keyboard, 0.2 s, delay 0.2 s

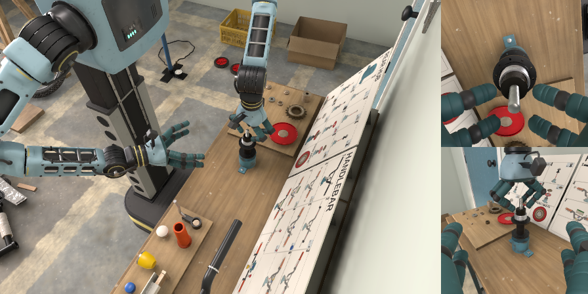R -131 731 570, 91 17 37, 37 1 -93, 112, tips 19 -66 131, 19 66 131, -19 66 131, -19 -66 131. L 44 773 630, 0 100 0, -71 0 70, 32, tips 19 24 109, 19 -24 109, -19 -22 108, -19 22 108. Base. Camera 905, -5 80 60, 100 7 0

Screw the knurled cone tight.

L> a8 r1 q24
